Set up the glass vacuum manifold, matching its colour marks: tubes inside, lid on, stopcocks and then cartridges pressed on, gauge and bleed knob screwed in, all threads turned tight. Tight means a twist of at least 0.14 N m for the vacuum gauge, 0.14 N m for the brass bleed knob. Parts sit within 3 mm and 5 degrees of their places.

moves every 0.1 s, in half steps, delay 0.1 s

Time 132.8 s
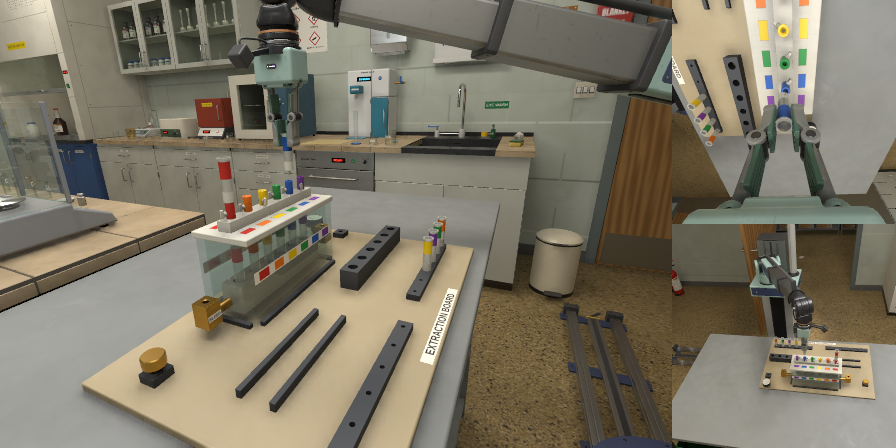C519 R478516409500600500411500545014e502465408

hold
hold
R500504500
R498508501
R498514501
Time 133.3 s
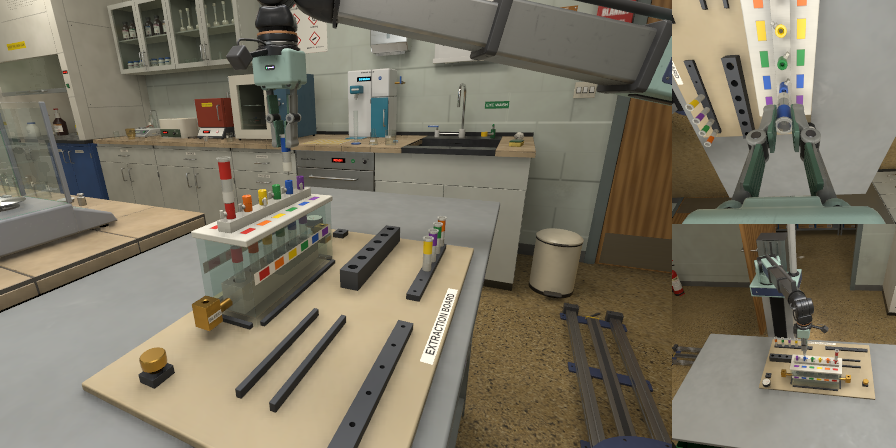C519 R477516409500600500411500545014e502465408

R498518501
R500522500
R500524500
R500528500
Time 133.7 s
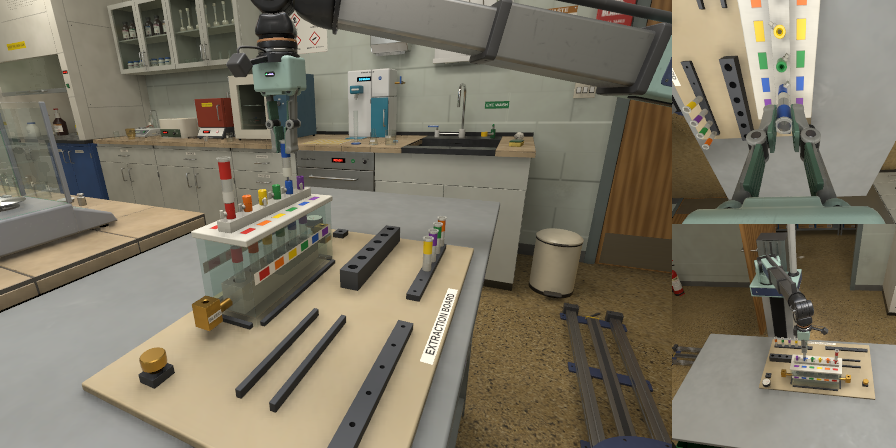C519 R477519409500600500411500545014e502467408

R500532500
R498534501
R498526501
hold
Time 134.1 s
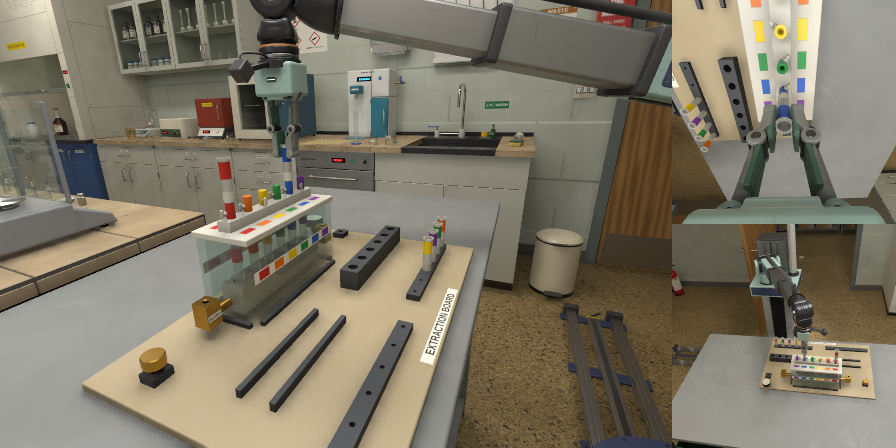C519 R477521409499600500411499545014e502469408

hold
R498518501
R498508501
R498506501
R498504501
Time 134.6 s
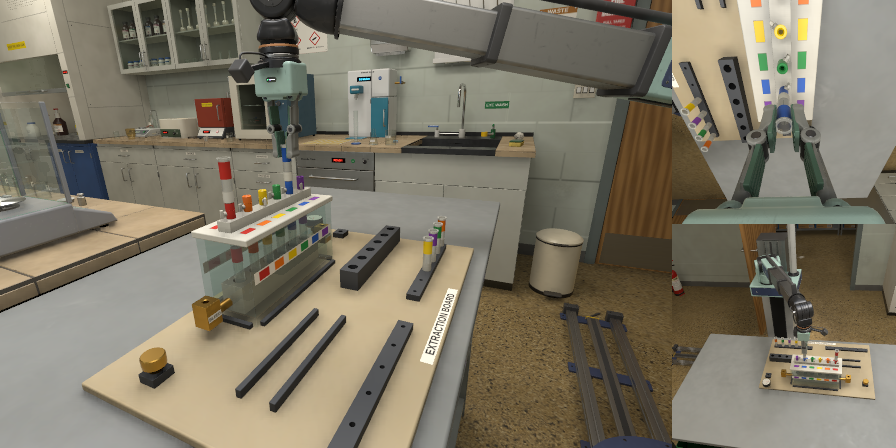C519 R477521409500600500411500545014e502469408

R498502501
hold
hold
R498502501500500500511
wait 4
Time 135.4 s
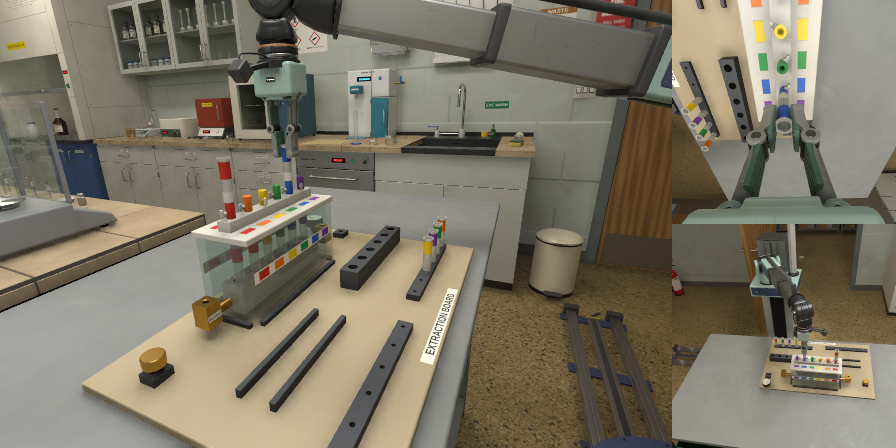C519 R477521409500600500411500545015e502469408

hold
hold
hold
R500492500
R500478500
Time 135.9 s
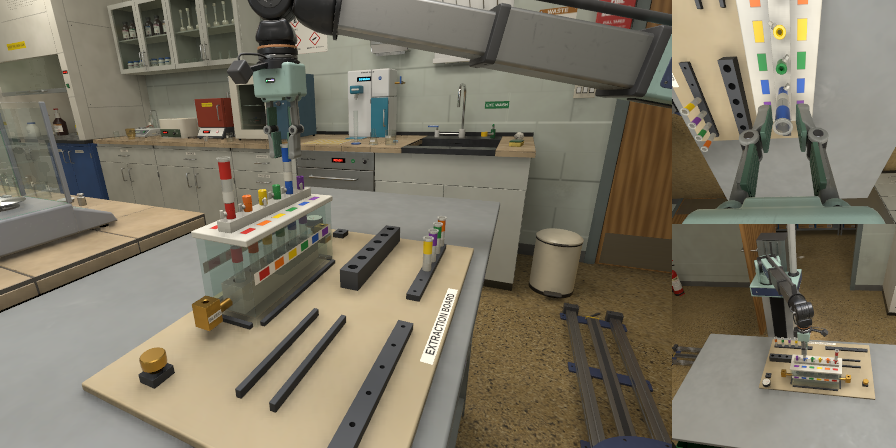C519 R477521409500600500411500545025e502469408

R500452500
R500426500
R509416502
R519426503
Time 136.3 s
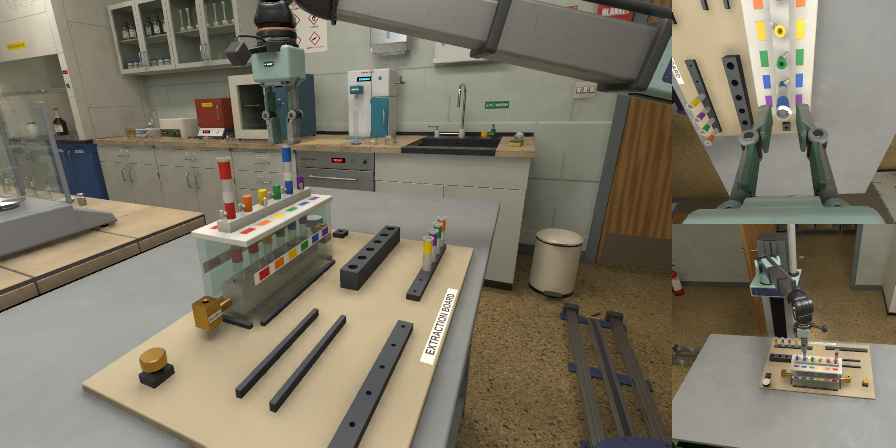C519 R477513409500600500411500545025e501464408

R541458506
R569500509
R594536512500500500504
R616562517
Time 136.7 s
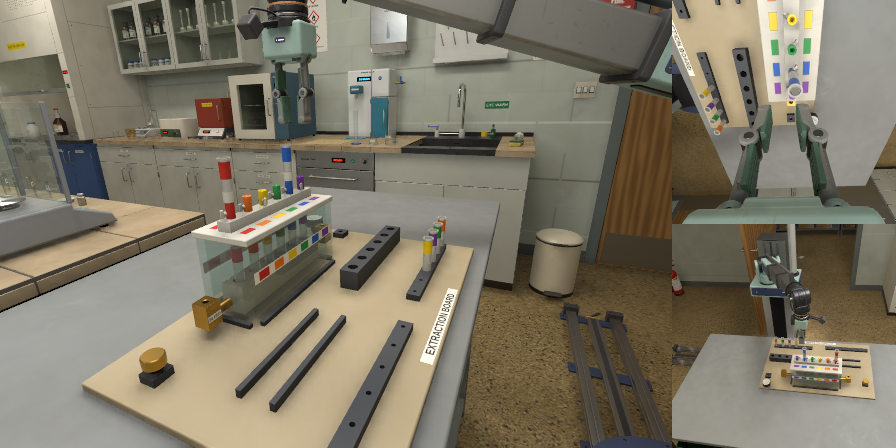C519 R484507410500600500411500545025e506456409

R627578518
R631584519
R634588521
R636588520
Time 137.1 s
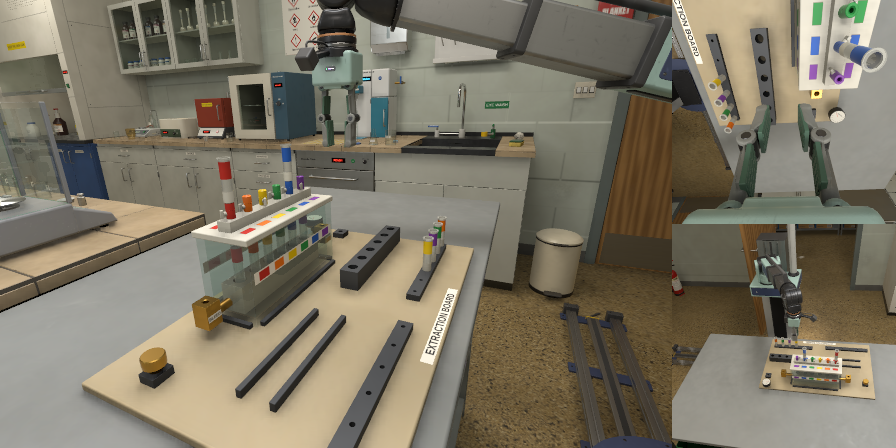C519 R503519413500600500411500545029e525466411

R636588520
R635588518
R635590518
R635588518500498500500
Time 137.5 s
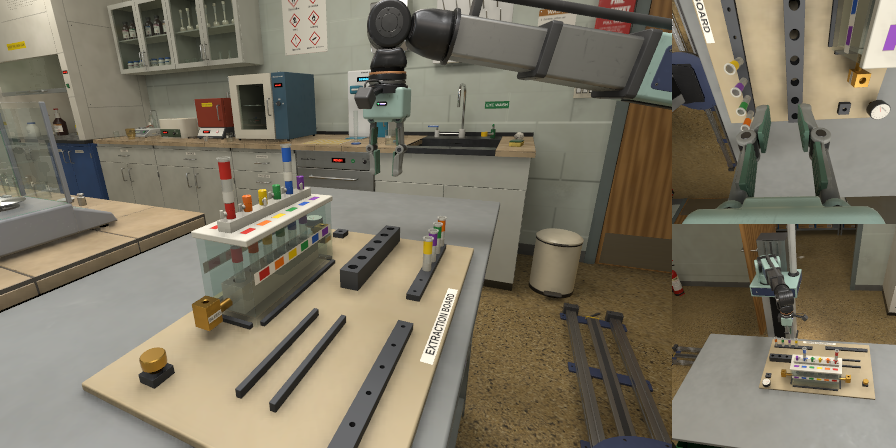C519 R524533416500600500411500545029e546479414

R627588518
R607586515
R579578510
R550562508
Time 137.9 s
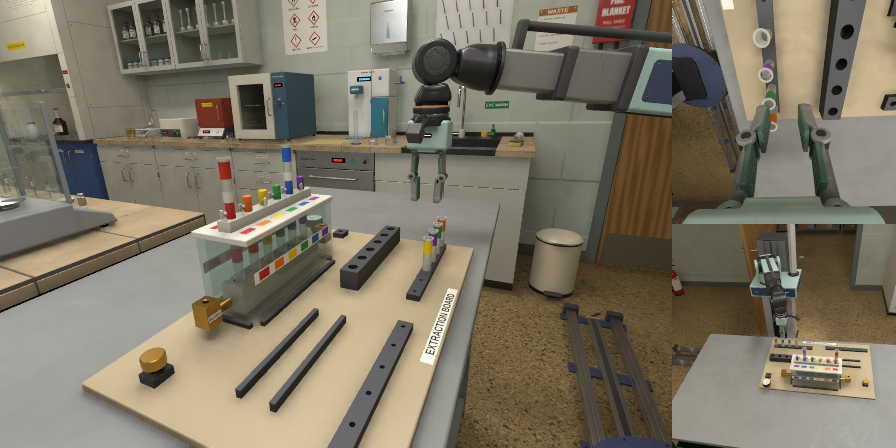C519 R543547419499600500410499544029e566491416

R526552504
R511546501
R504546501
R500546500
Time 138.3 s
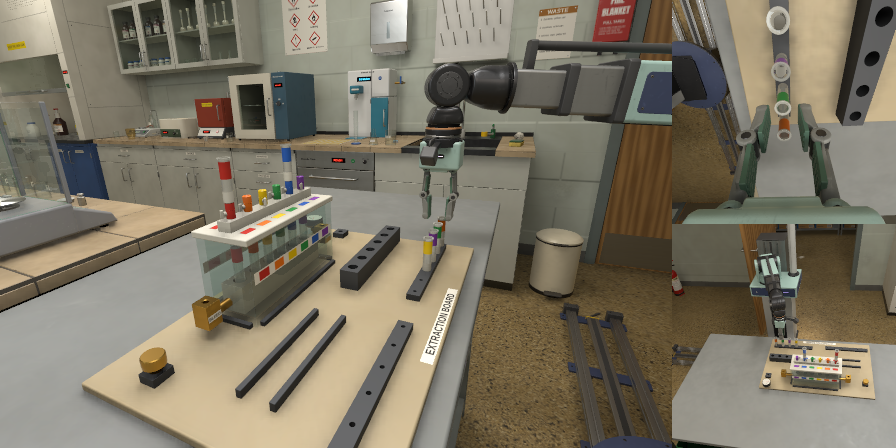C519 R548555420500600500410500544029e573499417

R500542500
R500534500
R500524500500500500470
hold
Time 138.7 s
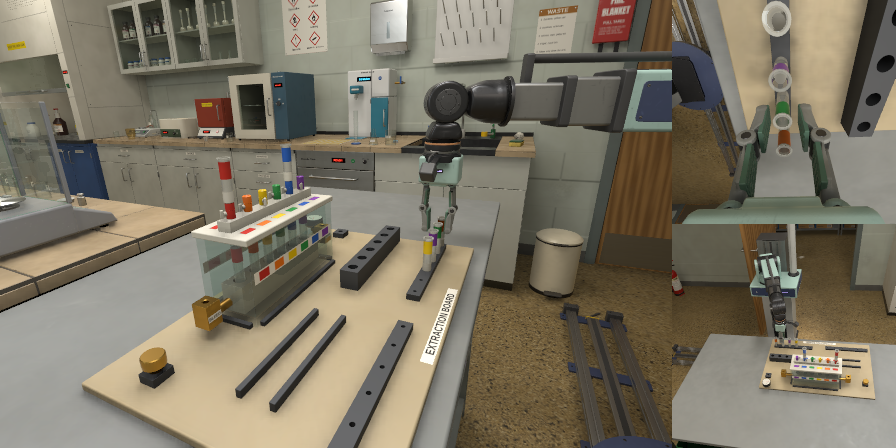C519 R548562420500600500410500544029e573505417

hold
hold
hold
hold
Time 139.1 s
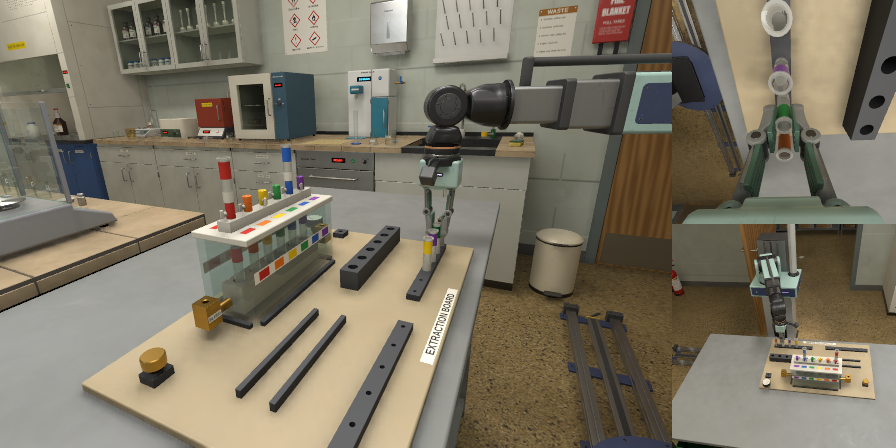C519 R548563420500600500410500544014e573506417

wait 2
R500484500
R498464499
R484428496
R467400492
R436384484
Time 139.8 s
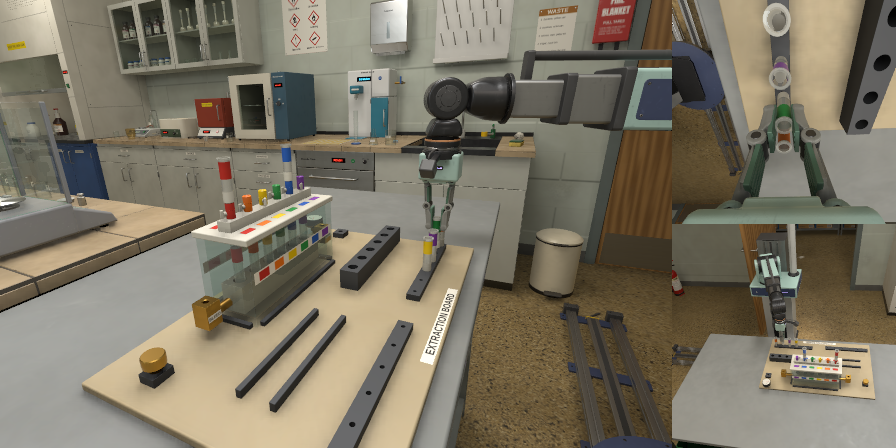C519 R547558420500600500410500544014e572502417

R408384479
R383396471
R368406469
R360414464
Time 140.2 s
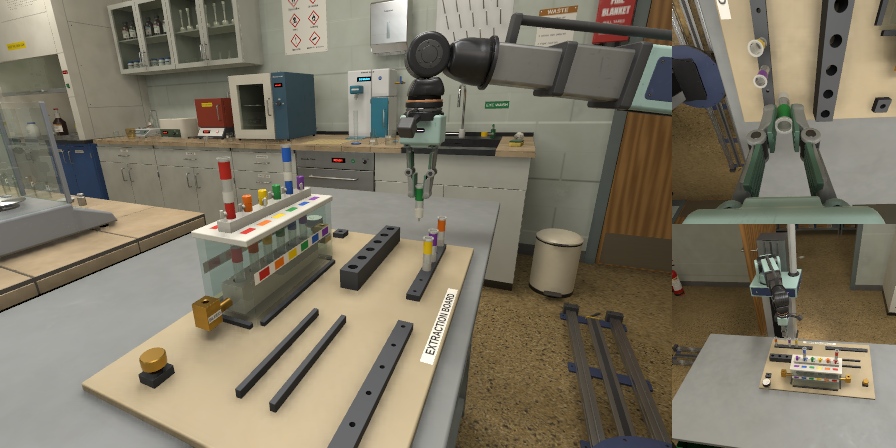C519 R535541417500600500410500544014e560488414

R356418465
R356420463
R356420463
R356420463501502502500
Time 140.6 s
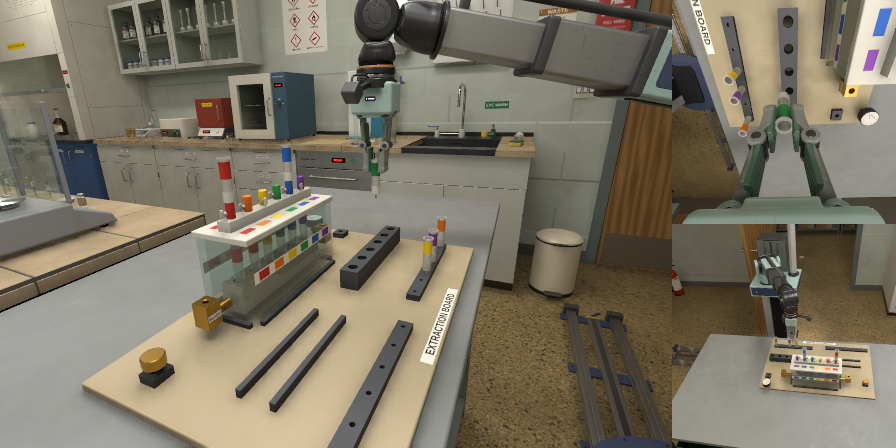C519 R514527411500600500410500544014e538476410

R356422463
R358430465
R363442466
R383472473
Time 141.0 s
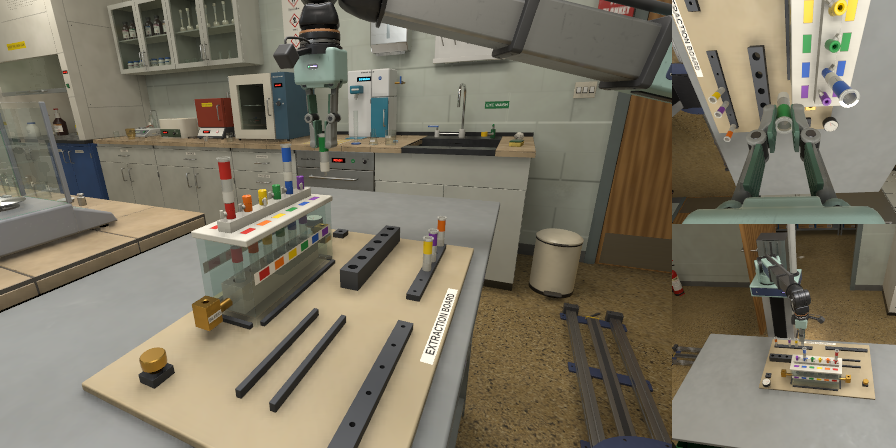C519 R491515405499600500411499545014e516464405

R407502477
R440524485
R466532490
R484526496
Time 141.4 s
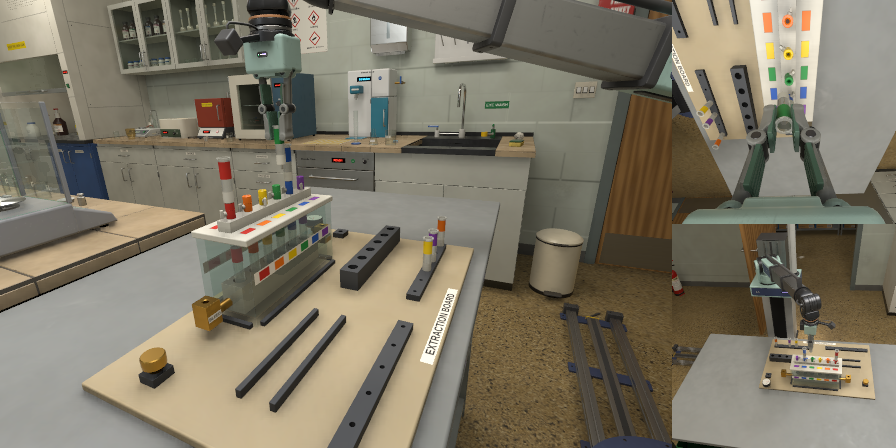C519 R475513401500600500411499545014e500462401

hold
hold
hold
hold
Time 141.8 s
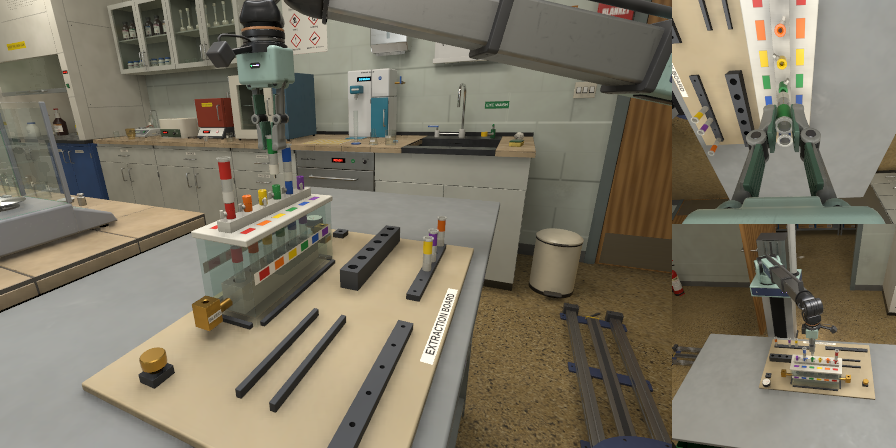C519 R473516401499600500411499545014e498465401

R501504502
R501508502
R501514502
R501520502
R500522500
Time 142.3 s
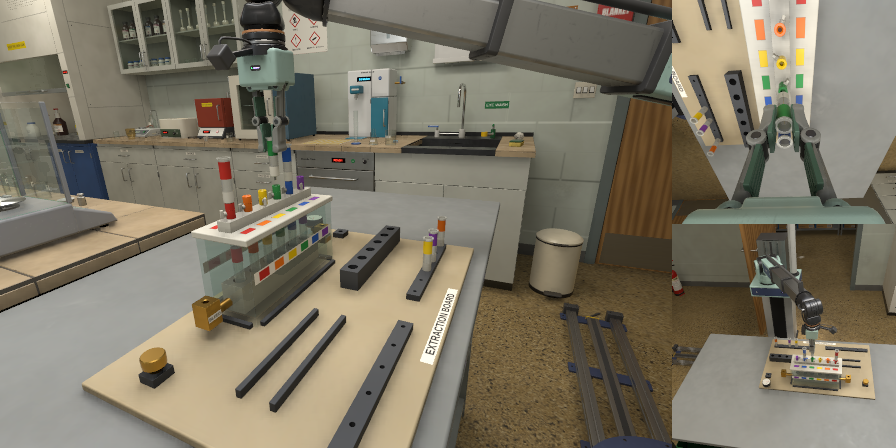C519 R473517401499600500411499545014e498466401

R500524500
R500528500
R500532500
R501534502
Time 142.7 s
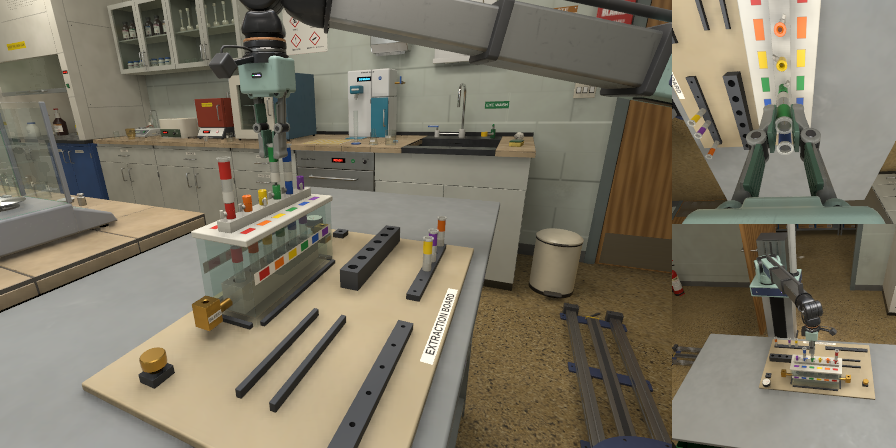C519 R473520401499600500411499545014e498468401

R500530500
hold
R498524501
R498516501
R499508502
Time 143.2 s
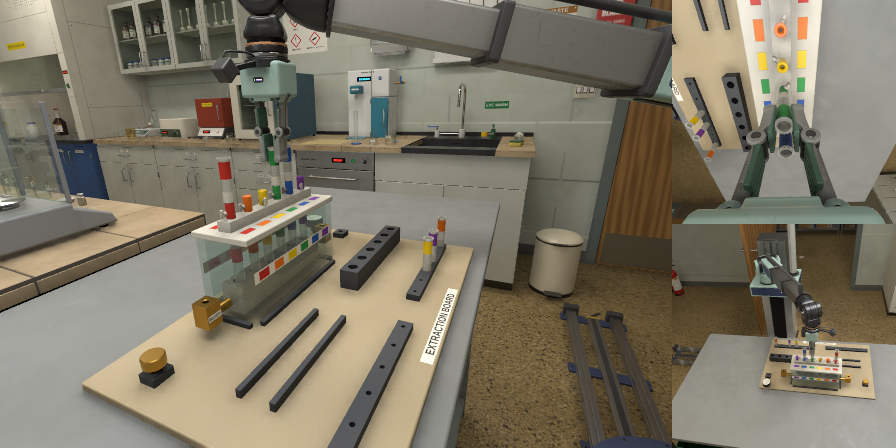C519 R473521401498600500411498545014e498469401

R499504502
R499502502
hold
hold
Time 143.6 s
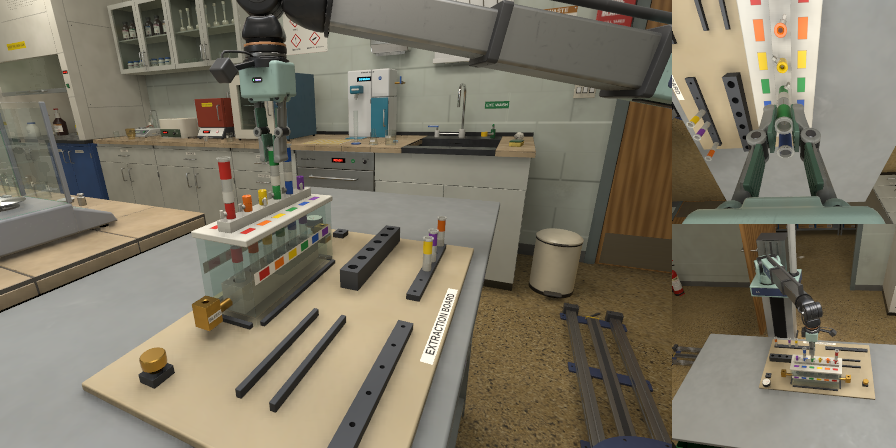C519 R473521401499600500411499545014e498469401

R501502502500500500511
hold
hold
hold
R499496498
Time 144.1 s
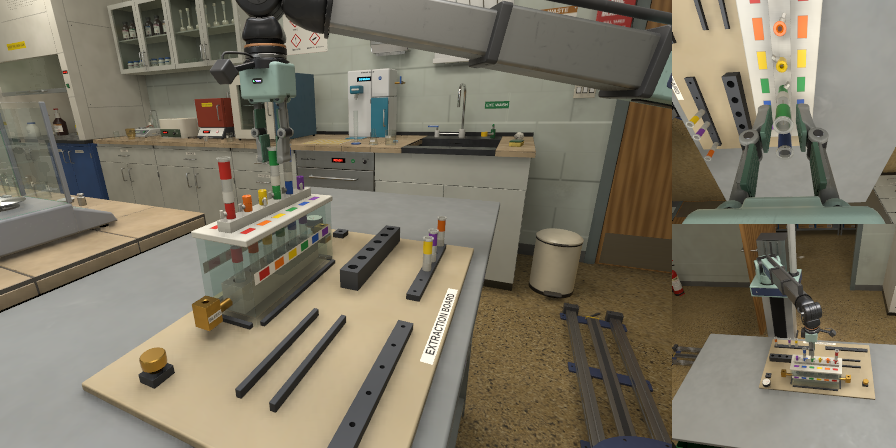C519 R473521401499600500411499545025e498469401

R498482499
R498460499
R500430500
R504410501
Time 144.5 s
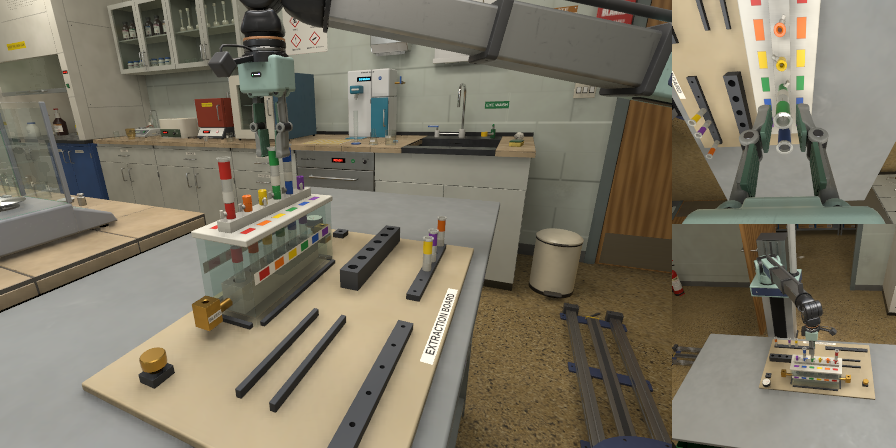C519 R473518401499600500411499545025e498467401

R518416506
R537442513500500500504
R571486525
R600526536
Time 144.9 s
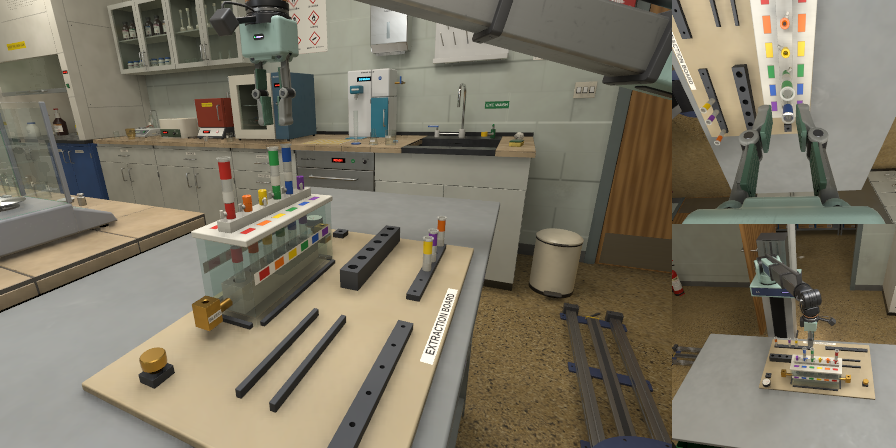C519 R476506402499600500411499545026e500456402

R625558542
R636574547
R641582550
R644584551
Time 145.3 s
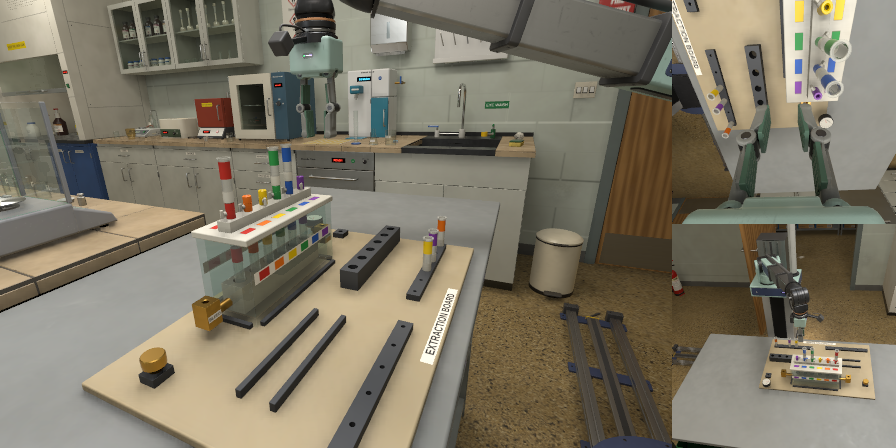C519 R495514409499600500411499545029e517462407

R646586551
R646584551
R646584551501500498500
R645584549
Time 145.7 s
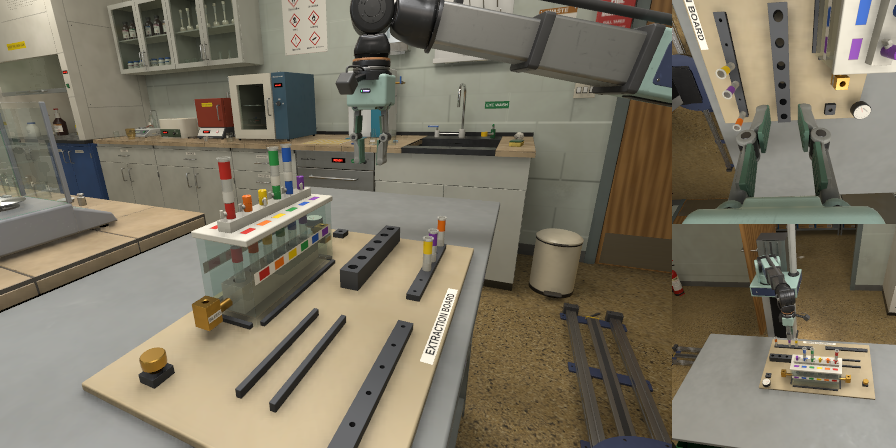C519 R517527417499600500411499545029e539474414

R645586549
R643584549
R632586544
R611584537
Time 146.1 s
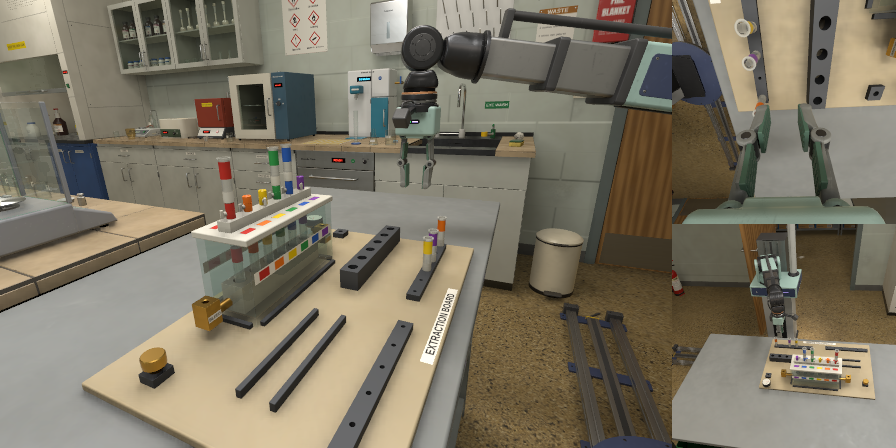C519 R540541425500600500411500545029e562486420

R577574525
R545560515
R521550509
R507548504
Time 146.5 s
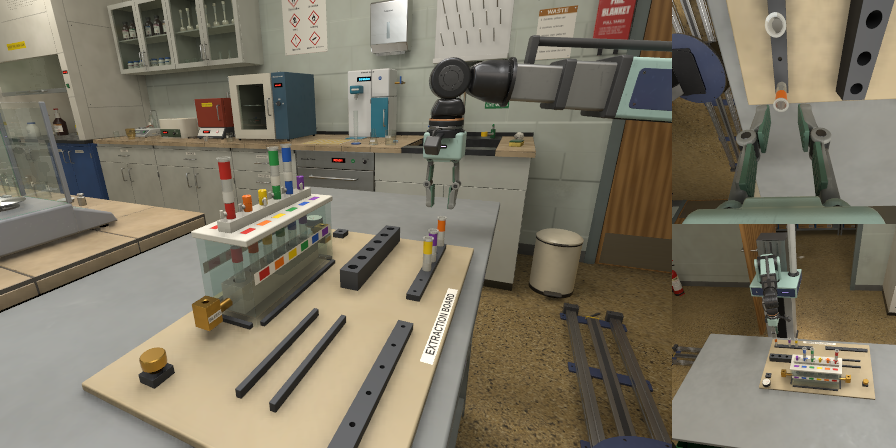C519 R552552429500600500411500545029e576497424

R502548501500498500500
R500546500
R502538499
R500528500500500500470
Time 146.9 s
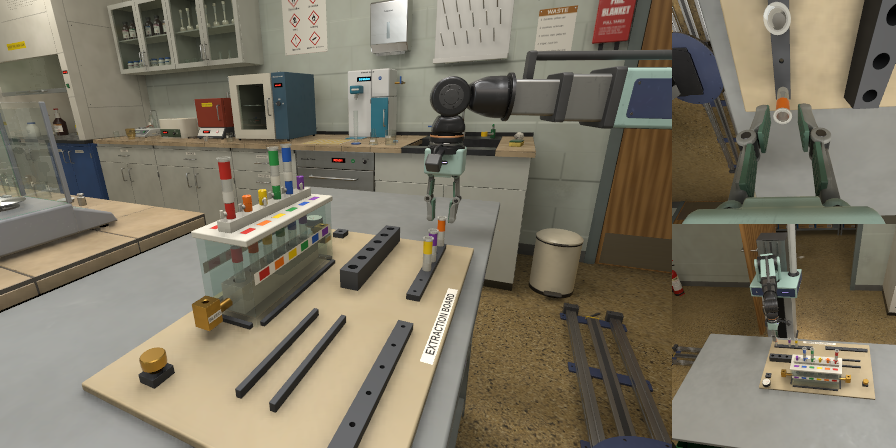C519 R552560429500600500410500544029e577503424

R500518500
hold
hold
hold
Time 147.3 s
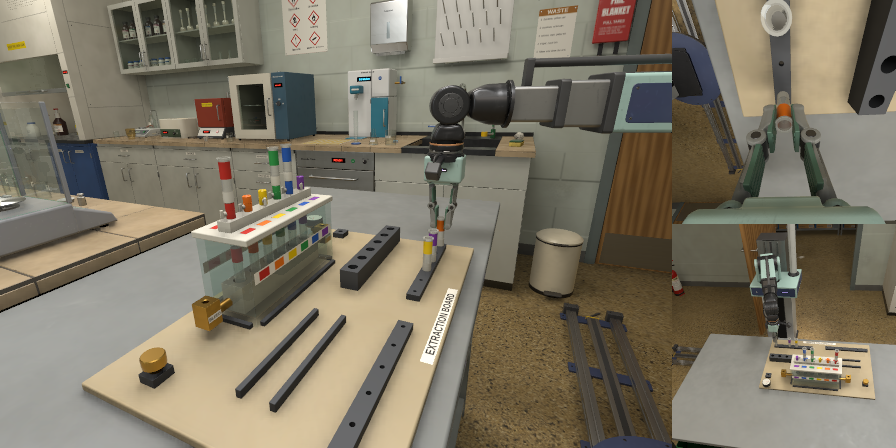C519 R552563429500600500410500544014e577506424

hold
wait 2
R500484500
R499464498
R490428492
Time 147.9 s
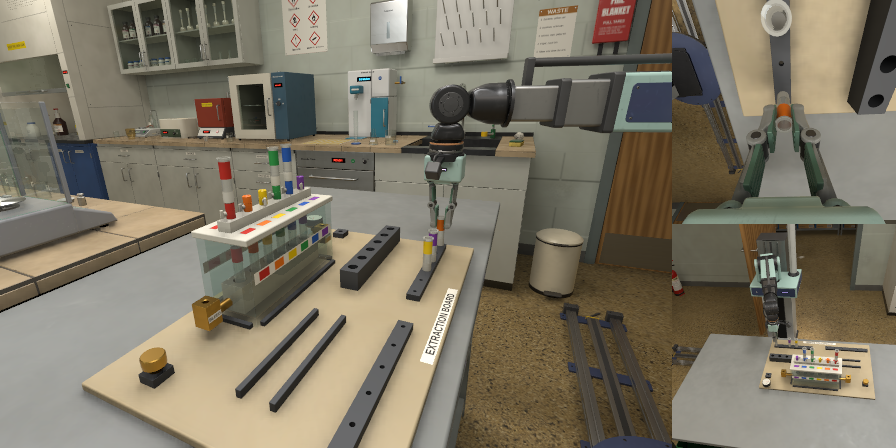C519 R552562429500600500410500544014e577506424

R474400486
R445384473
R421384461
R397394448
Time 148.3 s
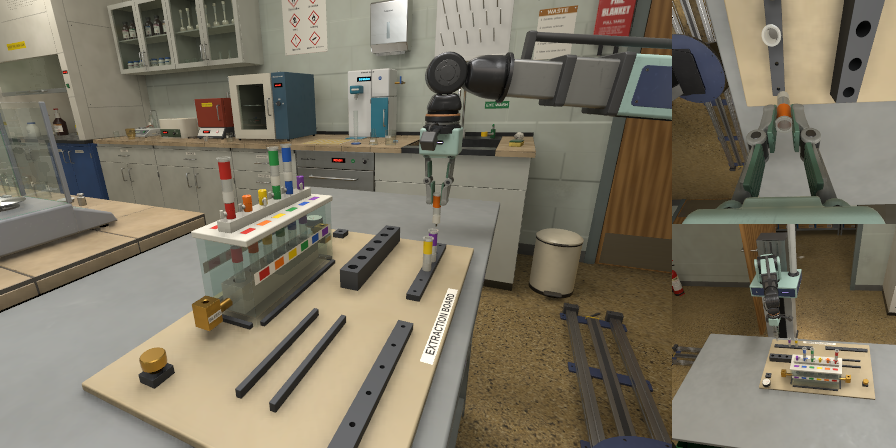C519 R548547427500600500410499544014e574495423

R380408438500500500500
R369422433
R362432431
R359442429
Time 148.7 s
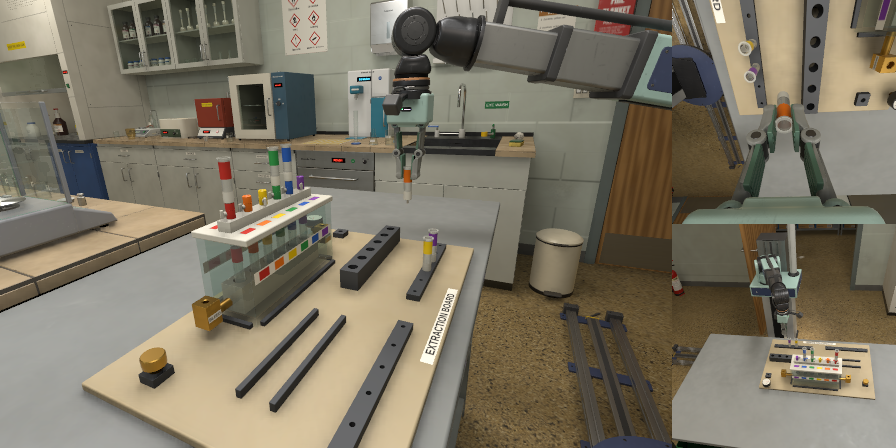C519 R530532418500600501410500544014e557482416

R357448428
R356452426501500502500
R356454426
R356456424
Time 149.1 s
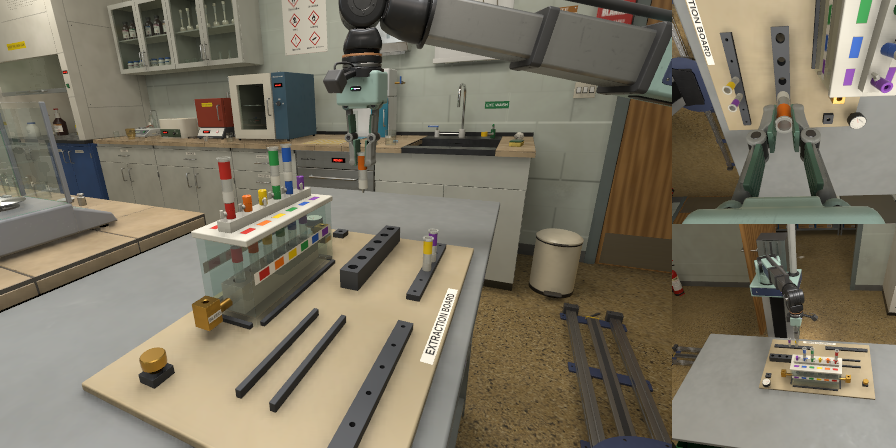C519 R508524406500600501410499544014e535474406

R356456426
R355460427
R357464428
R366472432
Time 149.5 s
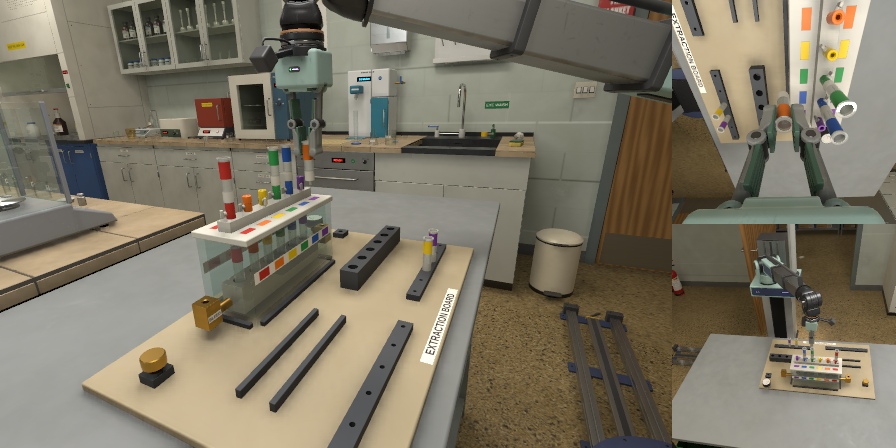C519 R485517395500600501410499544014e513467396

R380482438
R411496453
R440508470501502502500
R469510485
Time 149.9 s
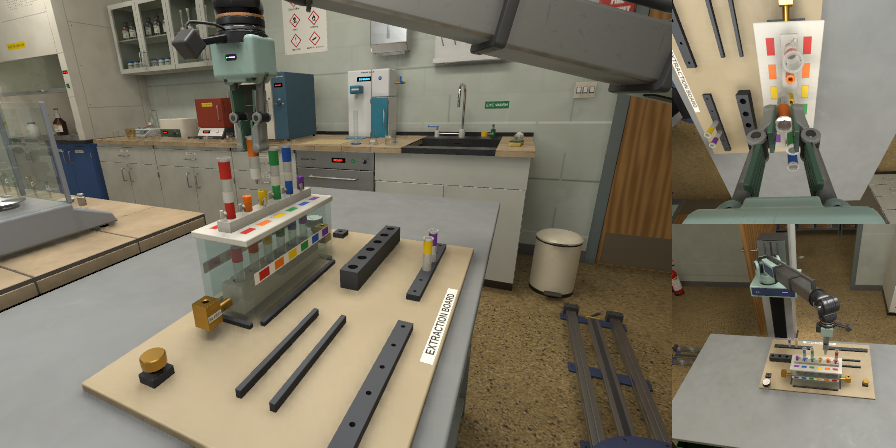C519 R467515385499600501410499544014e493463387

hold
hold
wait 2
R499506498
R499510498
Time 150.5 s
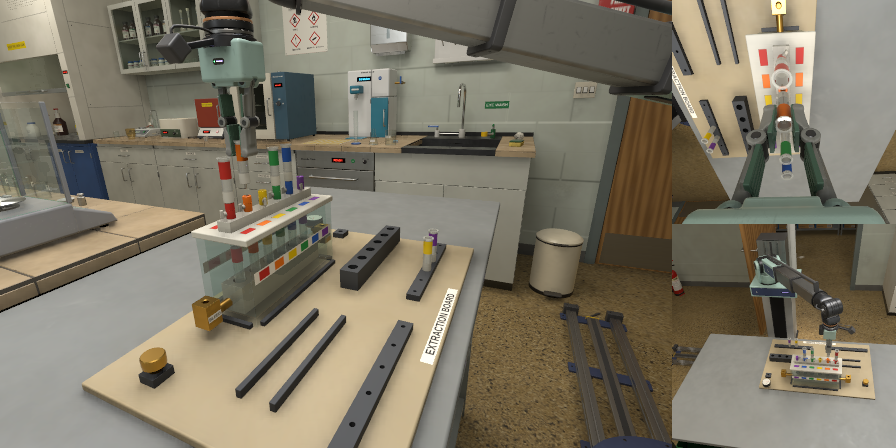C519 R465516384499600501411498545014e490464385

R499516498
R499520498
R500522500
R500524500
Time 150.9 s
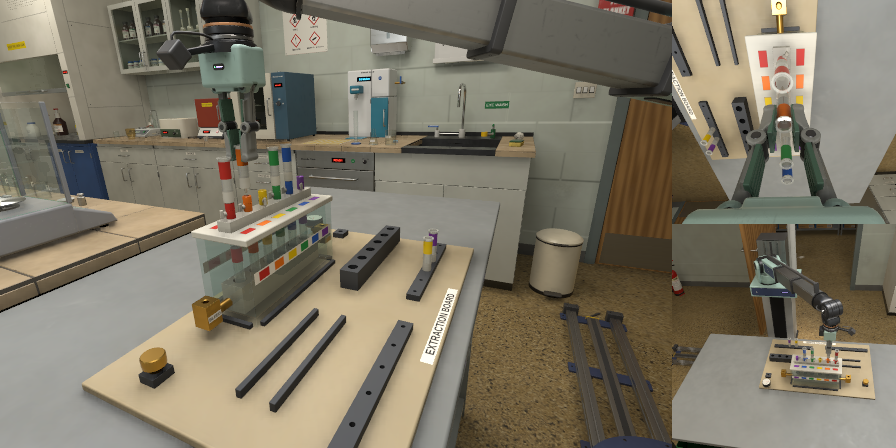C519 R465518384499600501411498545014e490466385

R500528500
R498536501
R498538499
R498536499
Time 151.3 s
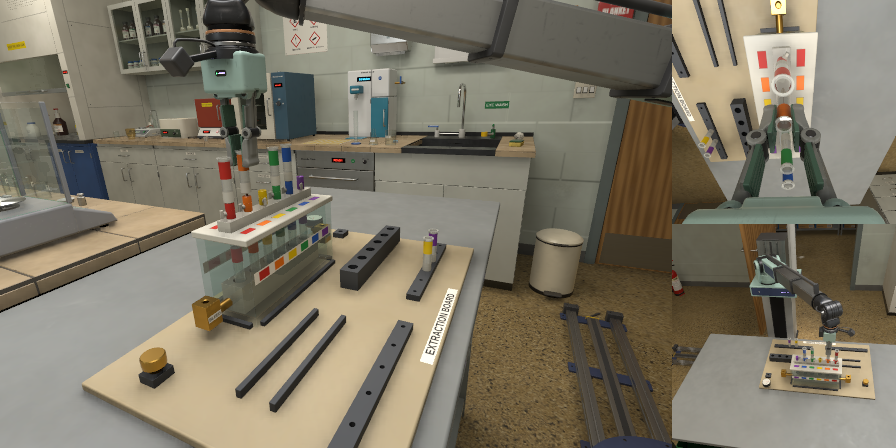C519 R465520384498600501411498545014e490468385

hold
hold
R498518499
R498510499
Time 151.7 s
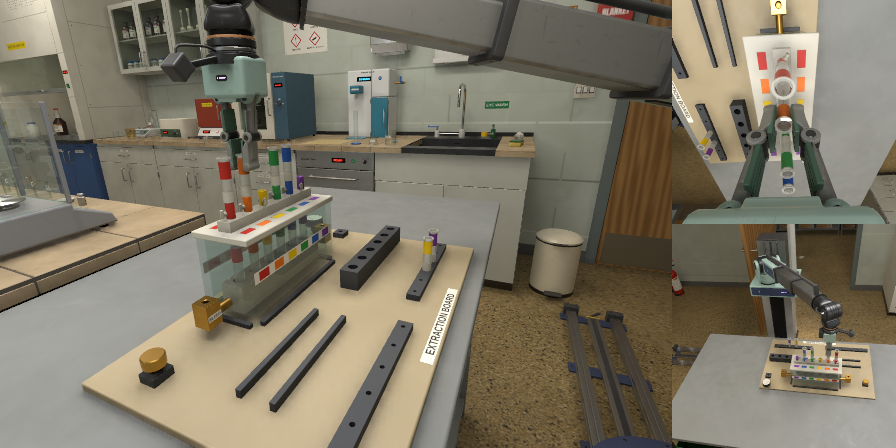C519 R465521384498600501411498545014e490469385

R498506499
R498504499
R498502499
hold
hold
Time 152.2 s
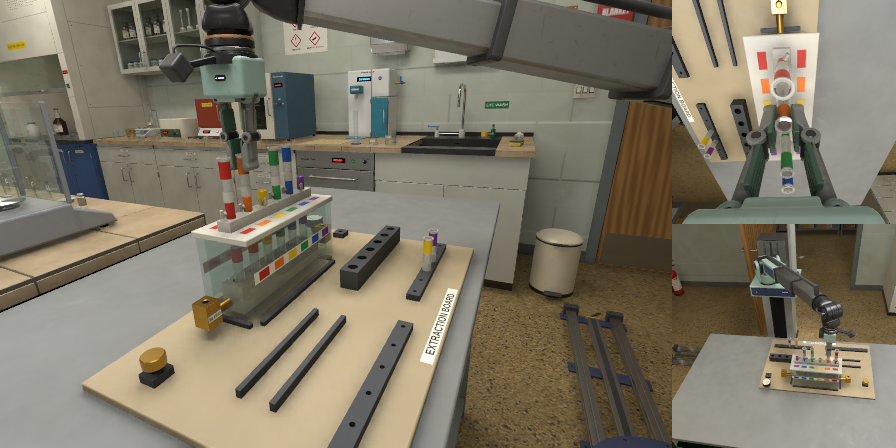C519 R465521384499600501411498545014e490469385

R500502500498500501511
hold
hold
hold
R500492500
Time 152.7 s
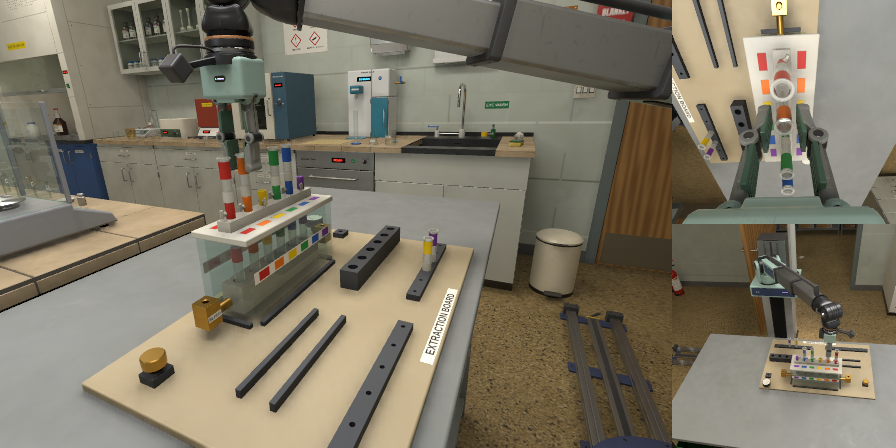C519 R465521384499600501411499545025e490469385

R500476500
R500450500
R500422500
R506412500
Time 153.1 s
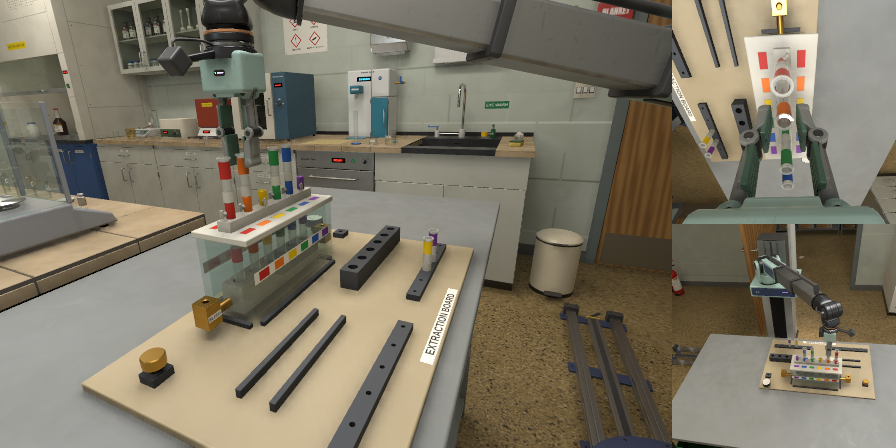C519 R465518384499600501411499545025e490466385

R519424503
R544458509
R575500518
R601538523500498500504
